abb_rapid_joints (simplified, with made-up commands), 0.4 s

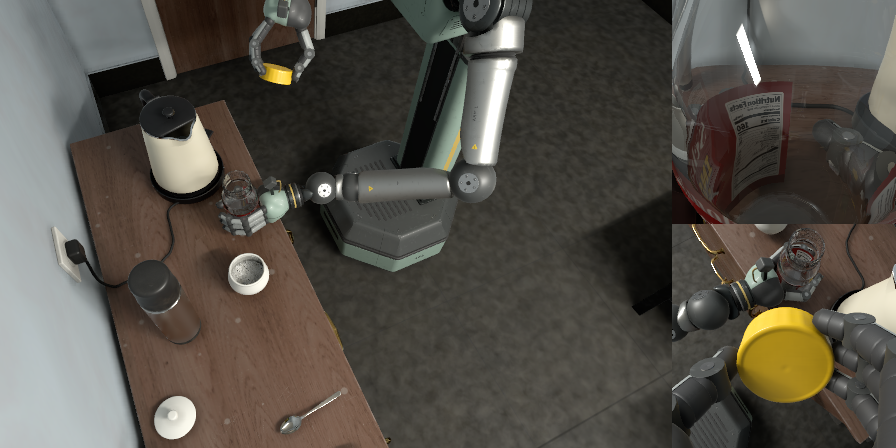R joints 145 5 -121 114 -30 8 -126, 498 132 322, 40 41 -82, 85 -50 17, 59, tips 0 -37 145, 23 27 146, 0 39 147, -23 33 146. L joints 20 43 -58 91 38 -13 134, 688 249 52, 99 -12 -5, -12 -99 -2, 25, tips 0 29 143, 23 -16 144, 0 -14 145, -23 -19 144. Torso joints 712. Camera 749 860 1009, -26 -44 -86, -90 42 5
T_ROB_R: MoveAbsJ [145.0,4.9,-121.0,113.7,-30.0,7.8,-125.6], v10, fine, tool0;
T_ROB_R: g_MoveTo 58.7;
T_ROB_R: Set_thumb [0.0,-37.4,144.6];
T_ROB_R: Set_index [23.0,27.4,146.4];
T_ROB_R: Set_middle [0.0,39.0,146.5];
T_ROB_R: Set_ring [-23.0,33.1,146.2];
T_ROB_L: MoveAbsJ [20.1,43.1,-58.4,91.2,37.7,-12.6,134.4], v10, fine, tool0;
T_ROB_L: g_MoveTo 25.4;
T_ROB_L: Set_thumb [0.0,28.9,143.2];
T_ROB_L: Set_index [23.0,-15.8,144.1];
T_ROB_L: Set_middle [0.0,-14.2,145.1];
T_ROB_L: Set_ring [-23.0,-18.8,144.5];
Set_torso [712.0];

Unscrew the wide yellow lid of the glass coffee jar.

T_ROB_R: MoveAbsJ [145.1,4.9,-120.9,113.8,-30.0,7.7,-125.5], v10, fine, tool0;
T_ROB_R: g_MoveTo 44.0;
T_ROB_R: Set_thumb [0.0,-12.7,138.8];
T_ROB_R: Set_index [23.0,14.4,143.4];
T_ROB_R: Set_middle [0.0,25.4,144.7];
T_ROB_R: Set_ring [-23.0,19.1,144.2];
T_ROB_L: MoveAbsJ [20.1,43.2,-58.4,91.4,37.6,-12.9,134.3], v10, fine, tool0;
T_ROB_L: g_MoveTo 13.4;
T_ROB_L: Set_thumb [0.0,25.9,143.2];
T_ROB_L: Set_index [23.0,-14.8,144.1];
T_ROB_L: Set_middle [0.0,-12.3,145.1];
T_ROB_L: Set_ring [-23.0,-17.8,144.7];
